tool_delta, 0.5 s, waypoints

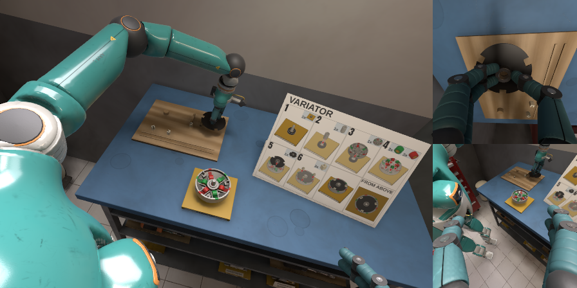R 191 356 64, -49 50 71, 84 5 55, 126, tips 0 -75 146, 12 74 147, -12 74 147. L 80 609 664, -10 99 8, -31 4 -95, 18, tips 0 18 145, 12 -17 146, -12 -18 147. Base. Camera 687, 10 75 66, 99 -14 0

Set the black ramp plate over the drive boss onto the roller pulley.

R499500500500500500500 L567628442503508534485t500489496i500507497m500511497 B500500500
